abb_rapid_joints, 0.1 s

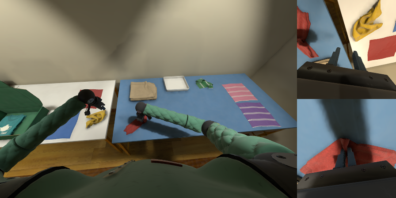R joints 31 24 -70 104 37 -92 4, 555 28 816, 0 0 -100, -90 43 0, 8. L joints 10 55 -28 128 43 -89 17, 584 341 1011, 26 0 -97, 47 88 13, 39. Torso joints 915. Base. Camera 135 -1 1667, 61 -4 -79, -6 -100 0
T_ROB_R: MoveAbsJ [31.1,23.9,-69.6,103.6,37.1,-92.5,4.0], vmax, fine, tool0;
T_ROB_R: g_MoveTo 8.5;
T_ROB_L: MoveAbsJ [10.5,55.3,-28.2,127.8,42.8,-89.0,16.9], vmax, fine, tool0;
T_ROB_L: g_MoveTo 39.2;
Set_torso [915.2];
Set_base [0.0,0.0,0.0];

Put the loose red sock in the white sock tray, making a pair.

T_ROB_R: MoveAbsJ [31.0,23.9,-69.7,103.4,37.0,-92.3,4.0], vmax, fine, tool0;
